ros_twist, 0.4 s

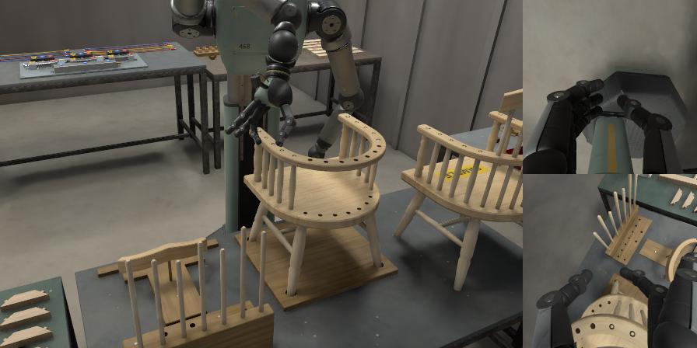R 661 -45 1109, 53 -21 -82, -59 -79 -18, 40, tips 0 -35 145, 23 100 132, 0 23 147, -23 103 129. L -140 296 425, 0 -2 -100, 100 1 0, 20, tips 0 20 145, 23 -18 146, 0 -18 146, -23 -18 146. Base. Camera 1656 -192 1566, -87 12 -48, 12 99 3

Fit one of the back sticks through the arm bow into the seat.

right_twist: {linear: {x: 0.083, y: -0.072, z: -0.022}, angular: {x: -0.21, y: -0.39, z: 0.54}}
right_gripper: {position: 0.022}
right_thumb: {thumb_x: 0.000, thumb_y: 0.008, thumb_z: -0.001}
right_index: {index_x: 0.000, index_y: -0.004, index_z: 0.004}
right_middle: {middle_x: 0.000, middle_y: -0.013, middle_z: -0.004}
right_ring: {ring_x: 0.000, ring_y: -0.003, ring_z: 0.002}
left_twist: {linear: {x: 0.000, y: 0.000, z: 0.000}, angular: {x: 0.00, y: 0.00, z: 0.00}}
left_gripper: {position: 0.020}
left_thumb: {thumb_x: 0.000, thumb_y: 0.000, thumb_z: 0.000}
left_index: {index_x: 0.000, index_y: 0.000, index_z: 0.000}
left_middle: {middle_x: 0.000, middle_y: 0.000, middle_z: 0.000}
left_ring: {ring_x: 0.000, ring_y: 0.000, ring_z: 0.000}
cmd_vel: {linear: {x: 0.000, y: 0.000}, angular: {z: 0.000}}
